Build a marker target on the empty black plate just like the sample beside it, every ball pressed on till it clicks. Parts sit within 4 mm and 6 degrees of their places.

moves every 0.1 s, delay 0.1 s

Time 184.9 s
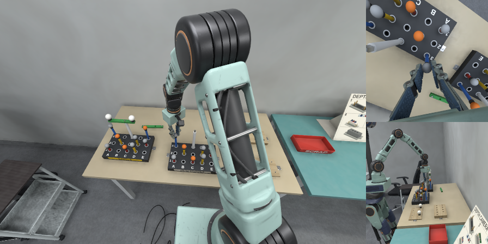C547 R493652370499600500424500436022e513522310

R501509499
hold
hold
hold
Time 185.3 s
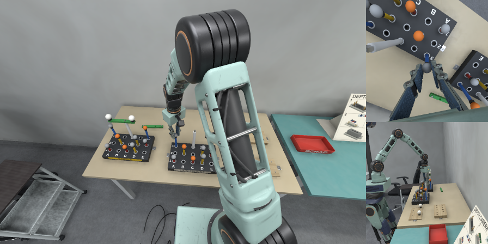C547 R493652370499600500424499436022e513522310

R500505499
R500502499500500499516
R500501499
hold
hold
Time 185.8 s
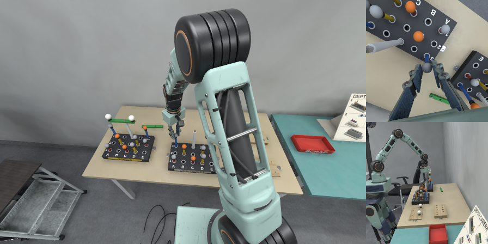C547 R493653369500600500423500436031e513522309

R500499501
R500495501e497498497
R501490500
R502481499
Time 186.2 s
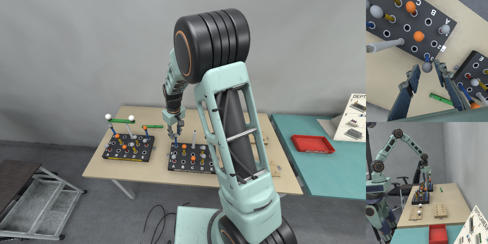C547 R493652369500600500424500436038e513521309

R506473499
R513469498
R521468496
R532471494
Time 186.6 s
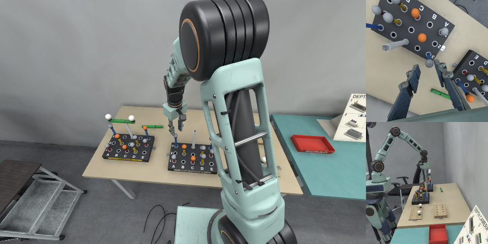C547 R496641369500600501424500436038e516516303

R541479493499500500507
R545489492
R549497491
R551505490
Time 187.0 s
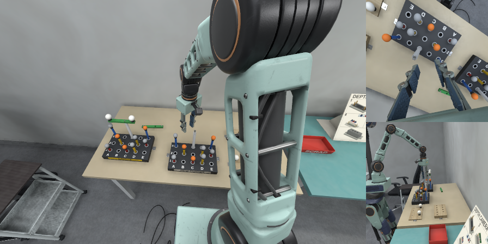C547 R512632366500600500424500436045e525510296

R550512491
R550516491
R549517491
R551518491
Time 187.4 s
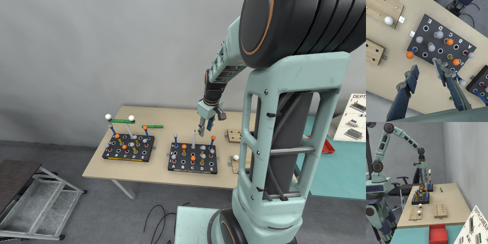C547 R534636361499600500424500435045e532509295

R550518491
R549518490
R549517491e516507511
R550518491e518508513
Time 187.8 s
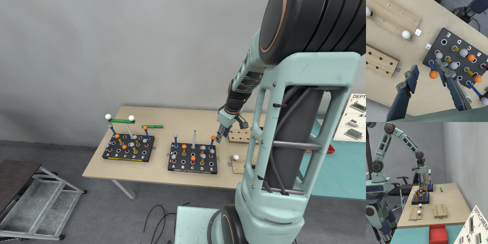C547 R556644357499600500424499435045e540511299

R549518491e521509513
R550518491
R550518491
R549517491
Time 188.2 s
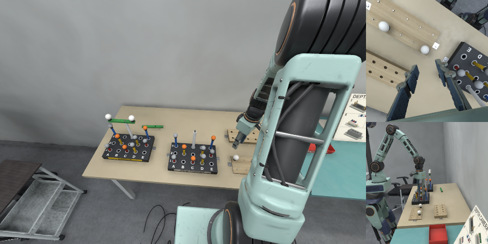C547 R578652353499600500424499435045e550515305

R548517491
R548518491
R548518492
R544518492
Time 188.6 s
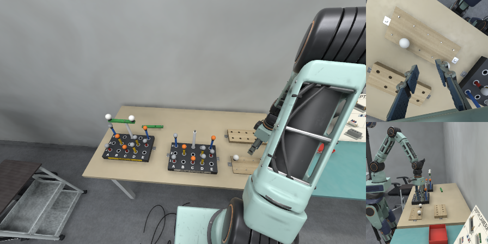C547 R600660349499600500424499435045e564521309

R536517493
R525514495
R517511497
R508507499
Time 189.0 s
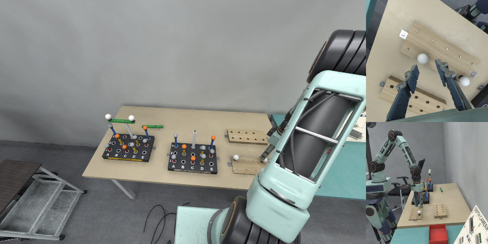C547 R616667346499600500424499435045e575528311

R503504500
hold
hold
hold
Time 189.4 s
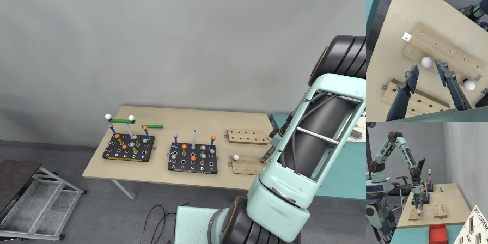C547 R618669346500600500424500435045e577530311

R500506500
R501513500
R501519499e505512509
R501521499
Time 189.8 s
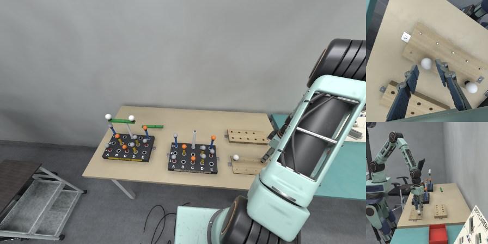C547 R619673346500600500424500435045e578531312

R499517500
R500511500
R500505500
R500502500
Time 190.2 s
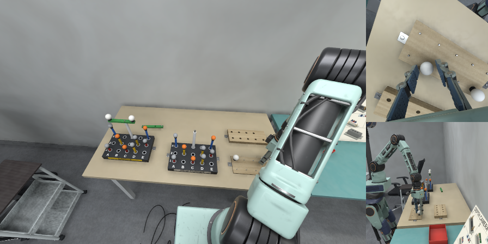C547 R618679345500600500424500436045e580536316

hold
R500500500500500500460
R500500500500500500460
R500500500500500500460
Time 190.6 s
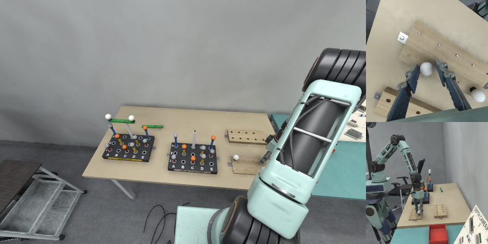C547 R618680345500600500424500436038e581536316

R500500500500500500467
hold
hold
R500499500
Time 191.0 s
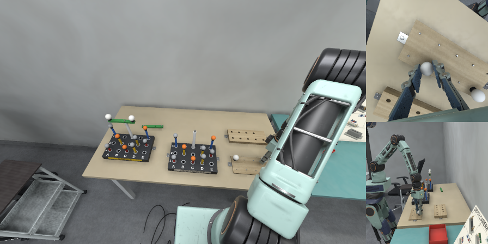C547 R618680345500600500424500436029e581536316

R500495500
R499491501
R494485503
R488479505
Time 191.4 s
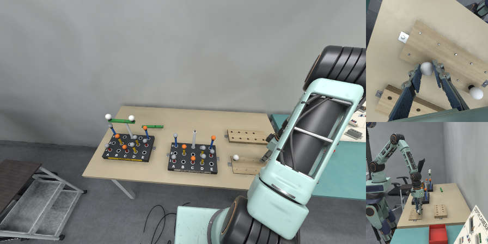C547 R618677346500600500424500436029e580535315

R479475508
R471473513
R464475515
R459477518
